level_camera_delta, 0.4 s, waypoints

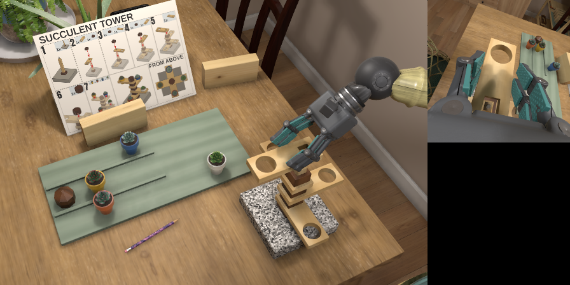R 179 816 639, -71 63 -32, -42 -1 91, 57. Camera 1123, 2 78 63, 100 -2 0

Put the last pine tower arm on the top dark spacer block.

R500516500501500500490
